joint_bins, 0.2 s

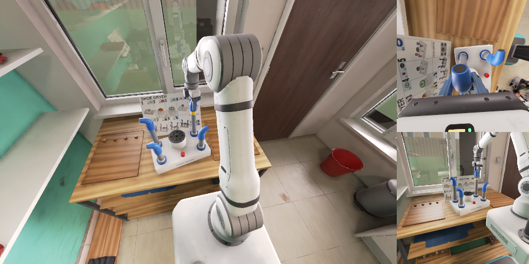R joints -5 25 93 0 62 84, 607 43 317, 0 0 -100, -98 -19 0, 41. Torso joints 521. Base. Head -12 49. Camera 0 135 790, 65 -13 -75, -20 -98 0

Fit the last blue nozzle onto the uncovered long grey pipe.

128 130 128 128 126 128 67 128 128 128 128 128 128
